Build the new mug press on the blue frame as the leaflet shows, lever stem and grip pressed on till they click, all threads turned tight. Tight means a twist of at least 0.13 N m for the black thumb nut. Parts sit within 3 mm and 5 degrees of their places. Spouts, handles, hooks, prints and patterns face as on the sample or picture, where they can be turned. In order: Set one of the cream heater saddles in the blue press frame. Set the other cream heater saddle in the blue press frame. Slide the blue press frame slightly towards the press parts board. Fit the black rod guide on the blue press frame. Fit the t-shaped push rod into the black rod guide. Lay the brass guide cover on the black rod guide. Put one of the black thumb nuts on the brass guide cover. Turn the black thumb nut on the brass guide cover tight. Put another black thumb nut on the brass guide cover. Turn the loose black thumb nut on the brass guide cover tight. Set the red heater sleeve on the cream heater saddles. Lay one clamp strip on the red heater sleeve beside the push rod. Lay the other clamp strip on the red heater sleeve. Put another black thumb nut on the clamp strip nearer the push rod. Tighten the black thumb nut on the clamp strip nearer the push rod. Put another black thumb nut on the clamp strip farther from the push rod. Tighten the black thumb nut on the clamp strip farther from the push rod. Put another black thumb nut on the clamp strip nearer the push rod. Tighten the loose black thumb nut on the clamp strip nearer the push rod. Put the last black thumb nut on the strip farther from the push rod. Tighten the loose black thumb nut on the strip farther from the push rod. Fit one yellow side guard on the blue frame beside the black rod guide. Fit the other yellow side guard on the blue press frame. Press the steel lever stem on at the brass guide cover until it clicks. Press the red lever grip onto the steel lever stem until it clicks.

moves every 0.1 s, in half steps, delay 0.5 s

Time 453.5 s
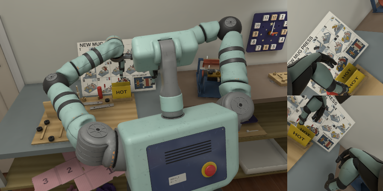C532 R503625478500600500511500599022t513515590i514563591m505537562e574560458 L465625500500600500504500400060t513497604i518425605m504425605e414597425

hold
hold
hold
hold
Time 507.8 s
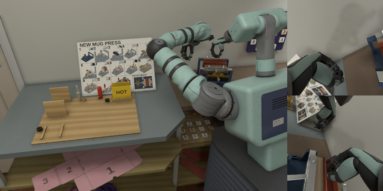C532 R598624547500600500433500575018t513523604i518554605m504552605e688573522 L557625543500600500553500415018t513477605i518446605m504447605e511585474

hold
hold
R509486533500512500500
R521476569500524500500 L505498498
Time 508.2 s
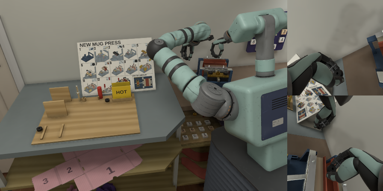C532 R598625548500600500433500575018t513523604i518554605m504552605e688573522 L557625543500600500553500415018t513477605i518446605m504447605e512585475

R526472587500530500500 L532498497
R527468594502532501500 L562498495
R527468590503532499500 L582496494
R525474575503528499500 L592496492
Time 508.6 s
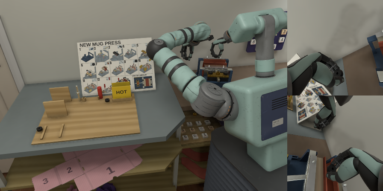C532 R598624548500600500434500575018t513523604i518554605m504552605e688573522 L557625543500600500553500415018t513477605i518446605m504447605e512585475

R513482543503516499500 L594500493
R503492512 L589508493
L562522494
Rm500497499 L531532495
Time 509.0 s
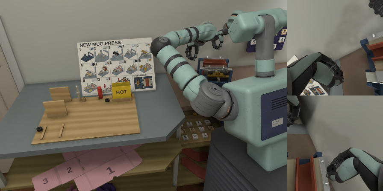C532 R604618568500600499453500588018t513523604i518554605m504553605e687573522 L566625543500600500553500415018t513477605i518446605m504447605e516584477

L511524496
L502506496501502498500
hold
hold
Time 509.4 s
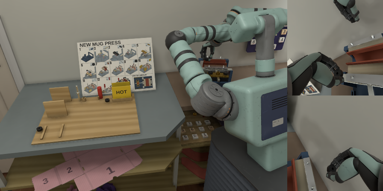C532 R607616577500600500462500593018t513523604i518554605m504553605e684573523 L586627541499600499553500415018t513477605i518446605m504447605e532580483

L500500496
L500502496
R499496497 L499502497502508501500
L499502497502516501500e480526504
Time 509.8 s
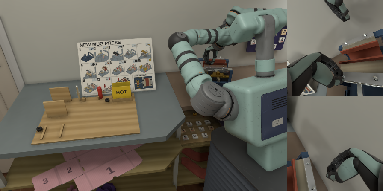C532 R607616577500600500462500593018t513523604i518554605m504553605e684573523 L589631541500600500553500415018t513477605i518446605m504447605e535582485

L497502497500526500500
L497502497500532500500
L499500497500536500500
L499502497500536500500
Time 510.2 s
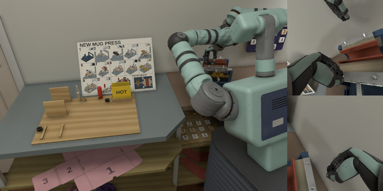C532 R607616577500600500462500593018t513523604i518554605m504553605e684573523 L589632541500600500552500415018t513477605i518446605m504447605e535582485

L499504497500536500500
L500504496500534500500
L499500497501520498500
L499498497
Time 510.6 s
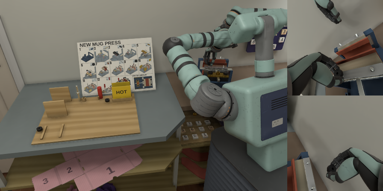C532 R607616577500600500462500593018t513523604i518554605m504553605e684573523 L589633541500600500533500406018t513477605i518446605m504447605e530587486

hold
hold
hold
hold
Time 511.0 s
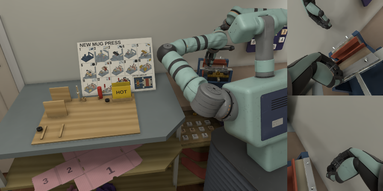C532 R607616577500600500462500593018t513523604i518554605m504553605e684573523 L589634541500600500508500400018t513477605i518446605m504447605e523594485

L499498497
L499500497
hold
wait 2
L499500497
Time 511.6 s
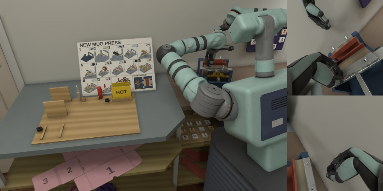C532 R607616577500600500462500593018t513523604i518554605m504553605e684573523 L589634541500600501507501400018t513477605i518446605m504447605e522595485

L499502497500506500500
L499500497499540502500
L497500497499576502500
L497500497500590500500
L497500497500592500500
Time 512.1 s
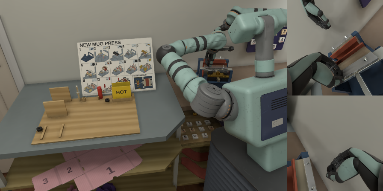C532 R607616577500600500462500593018t513523604i518554605m504553605e684573523 L589635541500600501507501400018t513477605i518446605m504447605e522596485

L497500497500594500500e496566498
L497500497498594499500
L497500497498594499500
L497500497501586498500
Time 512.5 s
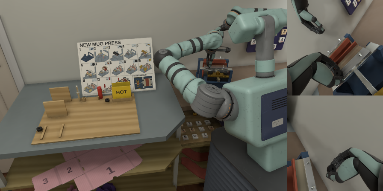C532 R607616577500600500462500593018t513523604i518554605m504553605e684573523 L589635541499600500477500403018t513477605i518446605m504447605e518602484

L499500497501552498500
L499500497500518500500
hold
hold
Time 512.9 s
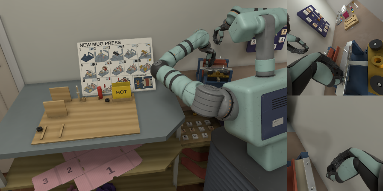C532 R607616577500600500462500593018t513523604i518554605m504553605e684573523 L589635541499600500419499441018t514476605i518445605m504447605e516614484

L499500497500500500500t500491497i500507498m500502499
Lt500497500i500502500m500501500
Lt500501500i500499500m500499500
Lt500501500i500499500m500499500
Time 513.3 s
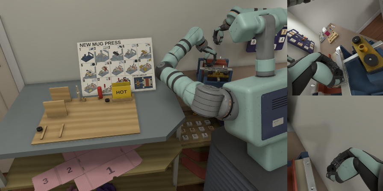C532 R607616577500600500462500593018t513523604i518554605m504553605e684573523 L589635541500600500402500479018t514476605i518445605m504447605e521617486

Lt500502500i500498500m500498500
Lt500502500i500498500m500497500
Lt500505500i500494500m500493500
Lt500507500i500492500m500491500
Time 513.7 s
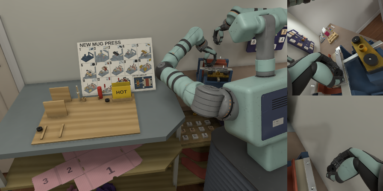C532 R607616577500600500462500593018t513523604i518554605m504553605e684573523 L589635541500600500402500479019t514477605i518445606m504447605e521617486

Lt499506500
L499496497
hold
hold
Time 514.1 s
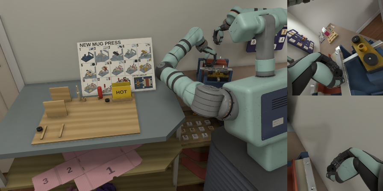C532 R607616577500600500462500593018t513523604i518554605m504553605e684573523 L588636541500600500402500479024t514479605i518443606m504444605e521617486

L501496498501500498500
L509494500504500486500
L516492503505498474500
L513494515505490480500
L513496528503482493500
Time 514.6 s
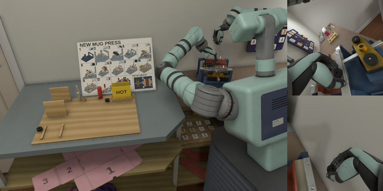C532 R607616577500600500462500593018t513523604i518554605m504553605e684573523 L588636541500600500402500479038t513486605i518435606m504436605e521617486

L527492532501476498500
L542488524500476500500t500496500
L544490491502476501500t501495499
L530492459503476499500t502496499
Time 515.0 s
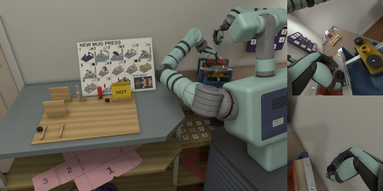C532 R607616577500600500462500593018t513523604i518554605m504553605e684573523 L591635542510599502403510478039t513487605i518435606m504436605e521621486

L491502456501476498500t501499500
L456508471500476500500t500501500
L451506493500476500500
L460502510500476500500t498503500
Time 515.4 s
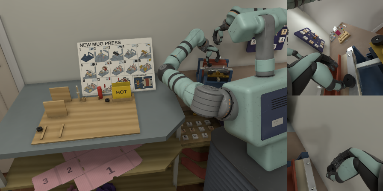C532 R607616577500600500462500593018t513523604i518554605m504553605e684573523 L596634548513599505408514463040t511488605i518435606m504436605e525620488

L473498525500478500500t496503500
L488498536500478500500
L509492544500476500500t497498500
L526488539500476500500t498497500
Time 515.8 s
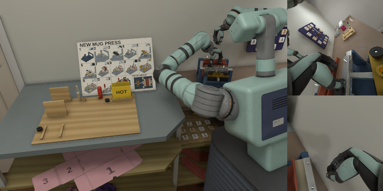C532 R607616576500600500462500593018t513523604i518554605m504553605e684573523 L596634541512599508416514447036t514483604i518435606m504436605e517620484

L542488508500476500500t500496500
Rt502512497m500498500 L545492474502476501500
L510500459502476501500t502499500
L474506457500478500500
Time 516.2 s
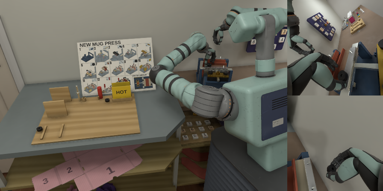C532 R607616576500600500462500593018t513523604i518554605m504553605e684573523 L590635546510599510427514433042t513489604i518435606m504436605e515619483

L458506472500478500500t501501500
L458502492500476500500
L464498512500476500500t496503500
L474498528500478500500
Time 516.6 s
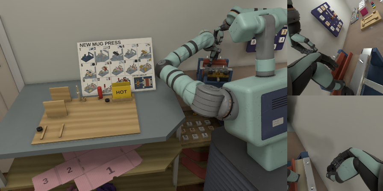C532 R607616577500600500462500593018t513523604i518554605m504553605e684573523 L598633549508599511441514420038t511486604i518435606m504436605e521614486

L487492542500476500500t496498500
L502488547500476500500t498495500
L530488525500476500500
L548492496502476501500t501497500
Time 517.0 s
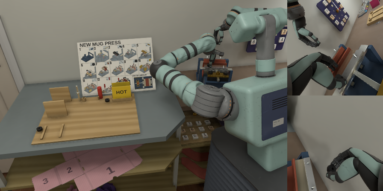C532 R607616576500600500462500593018t513523605i518554605m503553606e684573523 L591635543506599513457515411039t516487604i518435606m504436605e514612482

L528500467502476501500t502499500
L495506449500478500500
L474504457500478500500t501501500
L463502474500476500500t499503500
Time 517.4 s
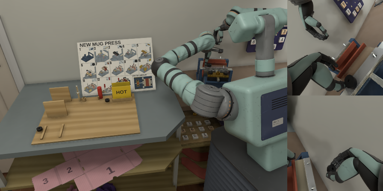C532 R607616577500600500462500593018t513523605i518554605m503553606e684573523 L588634552504599514473514405040t511488604i518435606m504436605e518610485

L461500493500476500500t495503500
L461498513500476500500t493500500
L467494533500476500500t494497500
L481488546500476500500t497494500
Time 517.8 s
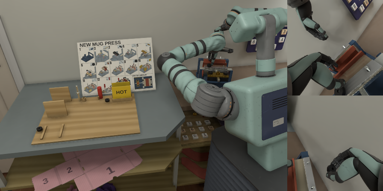C532 R607616577500600500462500593018t513523605i518554605m503553606e684573523 L593634547501599514491514401036t514483604i518435606m504436605e522605487

L516488538500476500500
L544492518500478500500t502498500
L539500483502478501500
Rt500512497m500497499 L515508452502476501500
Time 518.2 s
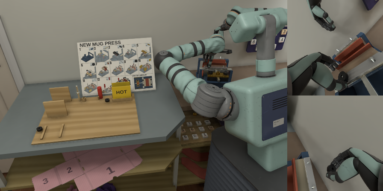C532 R607616576500600500462500593018t513523605i518554605m503553606e684573523 L585635545499599515509515402044t513491605i518435606m504436605e520602485

L493504448500476500500
L481500460500476500500t499502500
L476498476500476500500t496502500
L476498489496478498500t495500500
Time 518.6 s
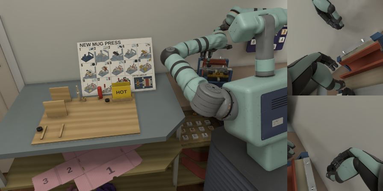C532 R607616577500600500462500593018t513523605i518554605m503553606e684573523 L588633553497599513527514405038t510486605i518435606m504436605e530599489

L497498492486488491500t496498500e507502503
L519498491478496485500t497497500
L519498493483500490500t499498500
Lt501499500
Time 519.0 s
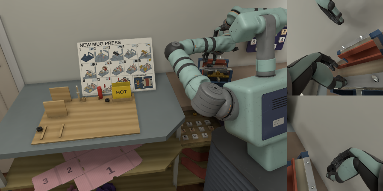C532 R607616576500600500462500593018t513523604i518554605m503553606e684573523 L588635544494599513544515411039t517487605i518435606m504436605e532593488

L501496494
hold
Lt501497500i500504500m500503500
L499500497498500499500t501495500i500506500m500505500
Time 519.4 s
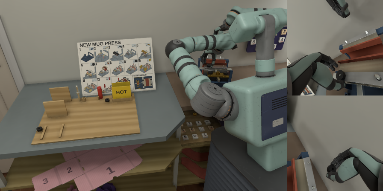C532 R607616577500600500462500593018t513523604i518554605m503553606e684573523 L588635542498600503554504416039t511487605i518435606m504436605e533591488

L500502496t500495500i500506500m500505500
Lt500495500i500506500m500505500
Lt500495500i500506500m500505500
Lt500495500i500507500m500505500
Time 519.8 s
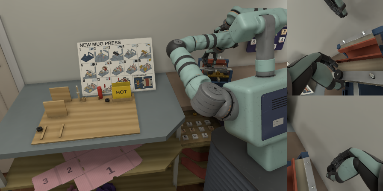C532 R607616576500600500462500593018t513523604i518554605m503553606e684573523 L589635541500600501553501415038t512486605i518435606m504436605e534591488

Lt500495500i500507500m500505500
Lt500495500i500501500m500501500
Lt500495498i499506498m500502499
Lt501486496i499511496m500504498
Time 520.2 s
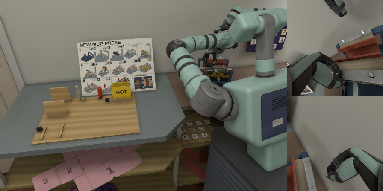C532 R607616577500600500462500593018t513523604i518554605m503553606e684573523 L589636541500600500553500415028t513481605i518441606m504441605e534591488

L500496496500508500500t502478492i499518494m500508497
L500496496501548498500t502477491i499519493m500509497
L498496495499588497500t502477491
L494496493500606500500m501509496
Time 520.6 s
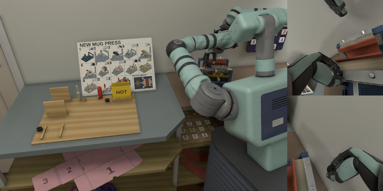C532 R607616577500600500462500593018t513523604i518554605m503553606e684573523 L589636541500600500553500415021t513477605i518445606m504444606e534591488

L494496493502610501500e446604484
L495496496501612498500
L495496497501604498500
L495496497503564499500
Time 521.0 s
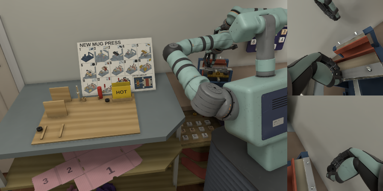C532 R607616577500600500462500593018t513523604i518554605m503553606e684573523 L589636541500600499530499405017t512475604i518447606m503445605e530595488

hold
L496496498500504500500
Rt502512497i500492497m500496498
Lt498478492m500508498
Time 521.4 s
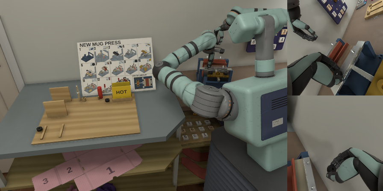C532 R607616577500600500462500593018t513523604i518554605m503553606e684573523 L589636540500600499450499413017t514475604i518447606m504446605e518616485

L496496498500506500500
L496496498500536500500
L496496498500568500500
L496496500500582500500
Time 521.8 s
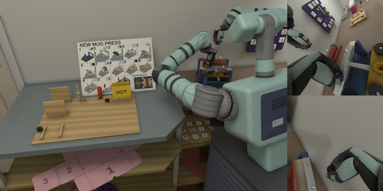C532 R607616577500600500462500593018t513523604i518554605m503553606e684573523 L589636540500600500435500424016t515475604i518447606m504446605e517620484

L496496500500578500500t497477491m501507497
L498496499501550498500
Lt494477491i499519493
hold
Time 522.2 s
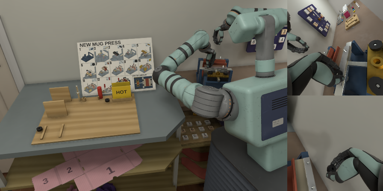C532 R607616576500600500462500593017t513523605i518554605m503552605e684573523 L589636540500600500422500438017t515475604i518447606m503446605e518621484

hold
Lt496483494i499514495m501505498
Lt498494499i500505499m500502500
Lt500501500i500499500m500499500
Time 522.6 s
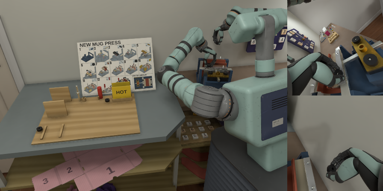C532 R607616577500600500462500593017t513523605i518554605m503552605e684573523 L588636541501600500402501478016t517475604i518446606m503447605e523623487

Lt500501500i500499500
Lt499501500i500499500m500498500
Lt499502500i500498500m500497500
Lt498505500i500494499m500493500
Lt497508500i500492499m501491500
Lt497505500i500495499m501494500
hold
L499496497500494500500t498500500
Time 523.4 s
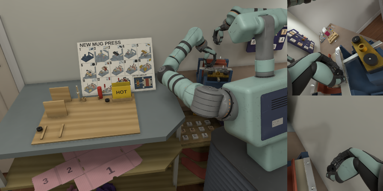C532 R607616577500600500462500593017t513523605i518554605m503552605e684573523 L588635541501600500402501478021t517478605i518443606m503446605e524622487

L500494496499458502500i500501500e486506491
L501492494499420502500
L503492493500404500500
L502494496503400499500e482466492
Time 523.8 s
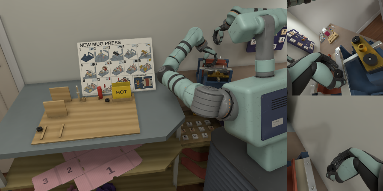C532 R607616577500600500462500593017t513523605i518554605m503552605e684573523 L588635541501600500402501479035t514484605i518437605m504437605e524622487

L501496498501400498500
L501496498500400500500
L500496500500400500500
L500496500501400498500
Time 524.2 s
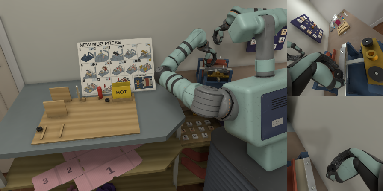C532 R607616577500600500462500593017t513523605i518554605m503552605e684573523 L589635540500600499419499441034t513484605i518438605m504437605e520622485

L501496498501400498500
L501494498500406500500
L501494498500442500500
L499494497500480500500
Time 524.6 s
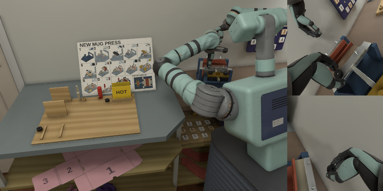C532 R607616577500600500462500593017t513523605i518554605m503552605e684573523 L589635540500600499483499402034t513484605i518438605m504437605e519610485

L497496497
hold
Rt500512497m500497499 L501498498t500496500i500502500m500503500
L503502499503502499500t500494500i500505500m500505500
